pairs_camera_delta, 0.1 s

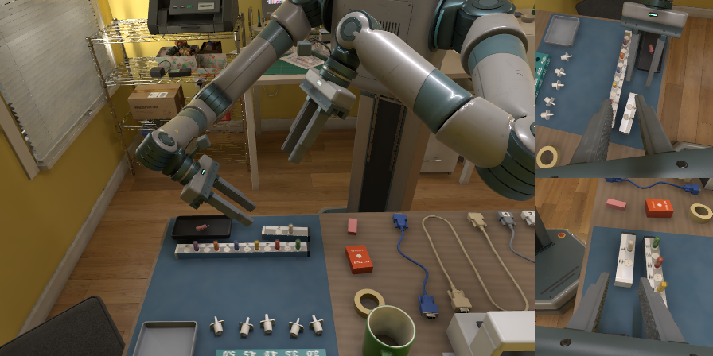R -46 86 876, 76 56 34, -10 61 -79, 41. L 52 -55 762, -45 80 40, -32 -56 77, 32. Camera 670, -4 -79 -61

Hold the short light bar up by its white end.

R: position x=+2 y=+1 z=+1 | L: position x=+0 y=+0 z=+0
